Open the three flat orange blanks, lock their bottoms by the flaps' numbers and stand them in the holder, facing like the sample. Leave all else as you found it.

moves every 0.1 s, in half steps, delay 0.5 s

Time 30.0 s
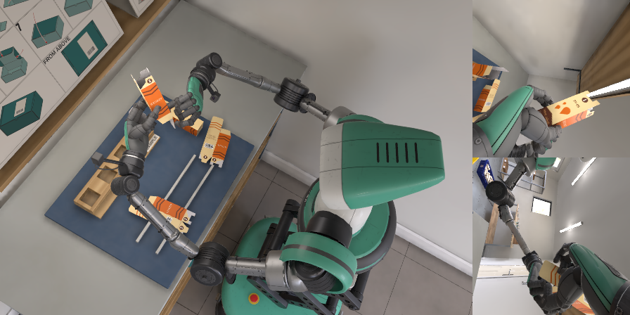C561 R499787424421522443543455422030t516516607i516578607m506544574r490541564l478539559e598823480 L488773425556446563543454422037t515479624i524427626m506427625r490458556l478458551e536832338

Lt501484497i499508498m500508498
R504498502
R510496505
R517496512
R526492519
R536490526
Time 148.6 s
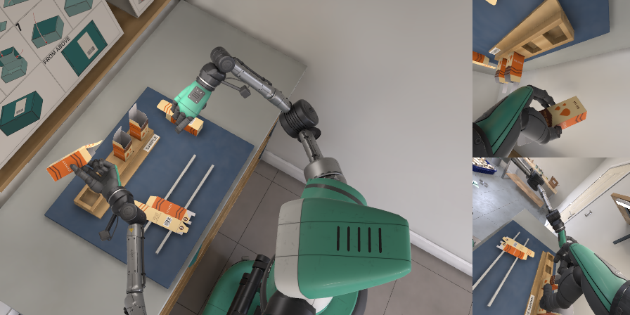C561 R512803431482598492446484418030t516516607i516578608m506544574r490540566l479539560e598807447 L440812396414472543489428431038t515480625i524428625m506427625r490457556l478458551e498805280

R504534504498512484500 L539526528528500443500
R504534500496512483500 L541524528526498442500
R500538496497510486500 L532522525521498454500
R491548493499506492500 L516526522513500473500
R485544490 L503524514505500488500
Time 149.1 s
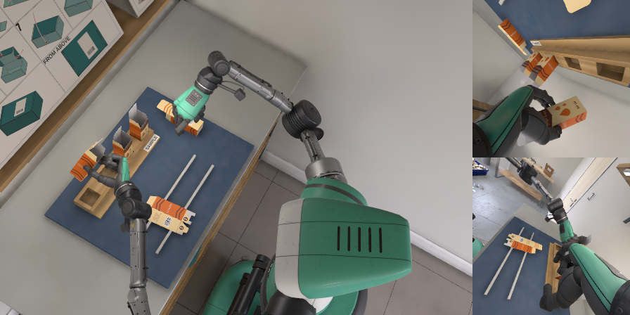C561 R514813434497599490435491425030t516516607i516578608m506544574r490540566l479539560e600808447 L449823404409509541459461418038t515480625i524428625m506427625r490457556l478458551e499810283

R487530491 L499518508
R493514493 L498508504
hold
L500500498500500500500
hold
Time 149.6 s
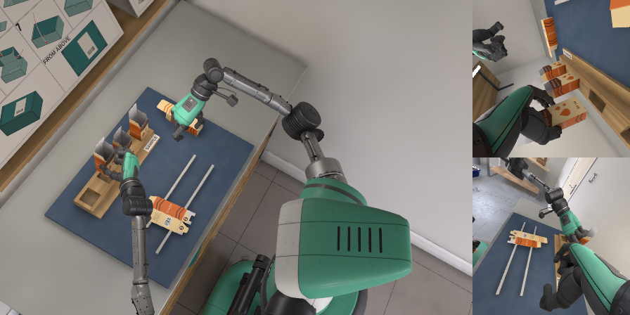C561 R515823434509599488428498431030t516516607i516578608m506544574r490540566l479539560e601811447 L458831411419538545451498413038t515480625i524428625m506427625r490457556l478458551e501817287

hold
L500498500
hold
hold
hold
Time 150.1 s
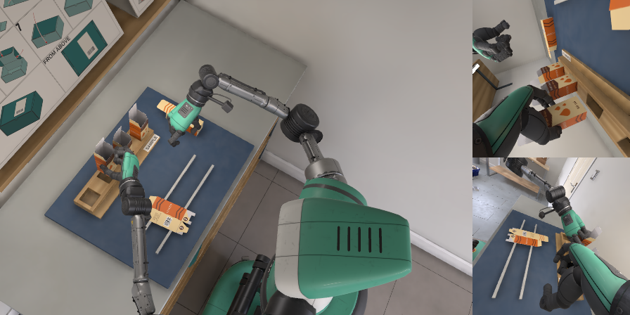C561 R513828433509599488428498431030t516516607i516578608m506544574r490540566l479539560e600812446 L457833412420540545451499413038t515480625i524428625m506427625r490457556l478458551e502818289

hold
L501506494
L501512490
L499516488502500502500
L501514490
L501516492
L500516496500498500500
L500520500
L502522502
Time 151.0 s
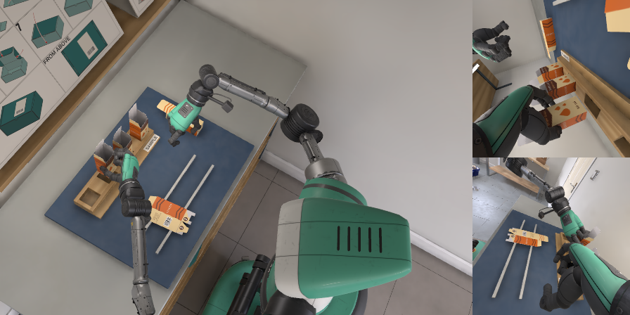C561 R513828433509599488428498431030t516516607i516578608m506544574r490540566l479539560e600812446 L457835411420540545451499413038t515480625i524428625m506427625r490457556l478458551e502818288

L502524500
L500524498
L500518500
L500514500
hold
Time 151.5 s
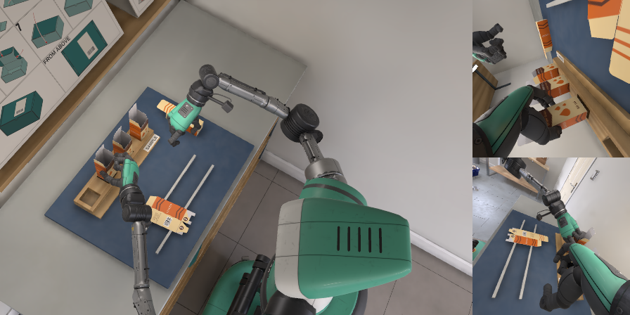C561 R513828433509599488428498431030t516516607i516578608m506544574r490540566l479539560e600812446 L457840410419539544452499412038t515480625i524428625m506427625r490457556l478458551e503822286

hold
hold
hold
hold
Lt501494499i499503499m500502499
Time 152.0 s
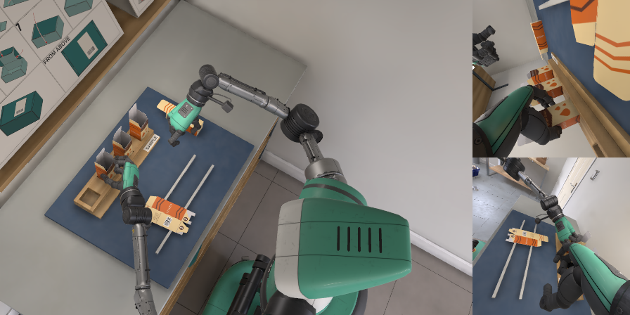C561 R513828433509599488428498431030t516516607i516578608m506544574r490540566l479539560e600812446 L457844410419539544452499412038t515480625i524428625m506427625r490457556l478458551e503825286

Lt500499500i500501500m500501500
Lt500501500i500499500m500499500
L502500500t500501500i500498500m500498500
Lt500502500i500498500m500497500
Lt500503500i500497500m500497500
Lt500507500i500492500m500493500r500502504l501502502
Li500493500r500501503l501503503
Lr500502506l500502505
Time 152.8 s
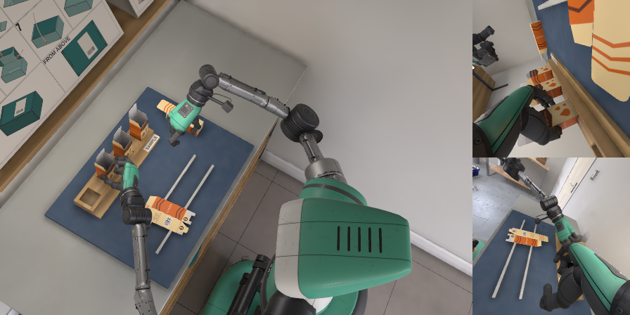C561 R513828433509599488428498431030t516516607i516578608m506544574r490540566l479539560e600812446 L457845409419539544452499412041t515482625i524426626m506426626r490457556l478458551e503825286

Li500499500r500501505
Lr500500504l500500503
Lr500500502
R498502498 L511494493r500500502l501500502
R494510495 L532484481
